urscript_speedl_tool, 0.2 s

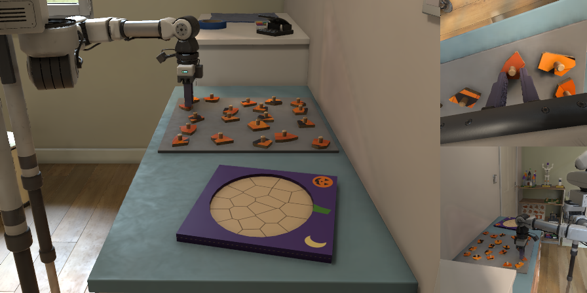R -102 417 1376, 0 100 0, 9 0 100, 22. Base. Camera 1229, 0 38 92, 100 1 0

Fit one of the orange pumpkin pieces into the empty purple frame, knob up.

speedl(in_tool([0.020, 0.000, 0.005, 0.05, 0.00, -0.13]), a=5)
rq_move(204)
set_base([0.000, 0.000, 0.00])
